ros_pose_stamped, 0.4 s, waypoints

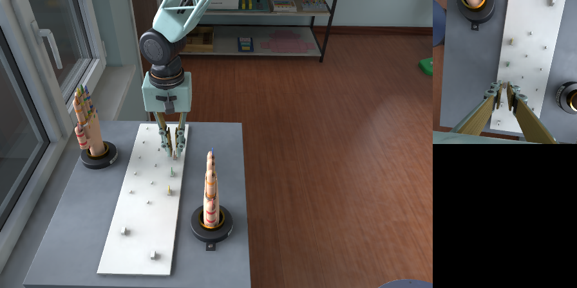R 881 -351 836, 0 1 -100, 100 1 0, 14. Base. Camera 741 404 1544, 1 -74 -67, -100 -2 1
pose: {position: {x: 0.8809, y: -0.3511, z: 0.8355}, orientation: {x: -0.702, y: -0.712, z: -0.005, w: 0.002}}
gripper: {position: 0.0140}
base: {forward: 0.0000, left: 0.0000, turn_left: 0.000}

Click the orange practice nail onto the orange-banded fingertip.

pose: {position: {x: 0.8808, y: -0.3511, z: 0.8318}, orientation: {x: -0.702, y: -0.712, z: -0.006, w: 0.000}}
